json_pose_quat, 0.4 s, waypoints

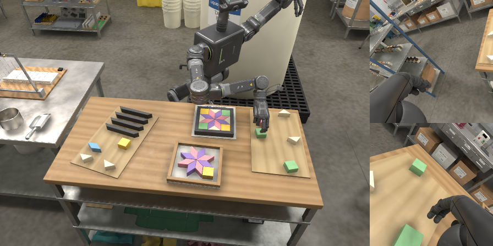R 550 -239 90, 0 0 -100, 78 -63 0, 60, tips 15 10 125, 24 84 125, 6 84 125, -10 40 66, -22 39 59. L 266 290 451, 0 0 -100, -100 0 0, 96, tips 15 12 123, 21 -106 124, 4 -106 125, -13 -107 122, -28 -104 102. Base. Camera 1071 -1228 1100, -54 48 -69, 67 74 -1
{"right": {"position": [0.550, -0.239, 0.090], "rotation": [0.000, -0.902, -0.431, 0.001], "gripper": 0.060, "thumb": [0.015, 0.010, 0.125], "index": [0.024, 0.084, 0.125], "middle": [0.006, 0.084, 0.125], "ring": [-0.010, 0.040, 0.066], "little": [-0.022, 0.039, 0.059]}, "left": {"position": [0.266, 0.290, 0.451], "rotation": [0.001, 0.707, -0.707, -0.001], "gripper": 0.096, "thumb": [0.015, 0.012, 0.123], "index": [0.021, -0.106, 0.124], "middle": [0.004, -0.106, 0.125], "ring": [-0.013, -0.107, 0.122], "little": [-0.028, -0.104, 0.102]}, "base": [0.000, 0.000, 0.000]}

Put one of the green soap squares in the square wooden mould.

{"right": {"position": [0.550, -0.223, 0.067], "rotation": [0.003, -0.901, -0.434, -0.001], "gripper": 0.059, "middle": [0.006, 0.084, 0.126], "little": [-0.021, 0.039, 0.059]}, "left": {"rotation": [0.000, 0.707, -0.707, -0.001]}, "base": [0.000, 0.000, 0.001]}
